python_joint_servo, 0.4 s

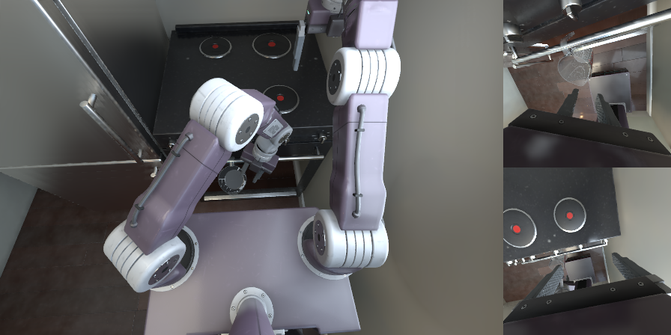R joints 3 47 23 0 110 -3, 515 -216 1199, 0 0 -100, 0 -100 0, 110. L joints -44 50 98 -13 46 29, 335 -15 881, -6 29 -96, -43 -87 -23, 40. Torso joints 703. Camera 6 -5 1595, 45 -3 -89, -6 -100 0
right.servo_j([0.060, 0.813, 0.404, 0.000, 1.926, -0.060])
right.gripper.move(0.110)
left.servo_j([-0.762, 0.874, 1.717, -0.229, 0.811, 0.505])
left.gripper.move(0.040)
torso.move(0.703)

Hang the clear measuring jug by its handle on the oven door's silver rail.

right.servo_j([0.060, 0.815, 0.400, 0.000, 1.927, -0.060])
left.servo_j([-0.782, 0.789, 1.765, -0.211, 0.859, 0.505])
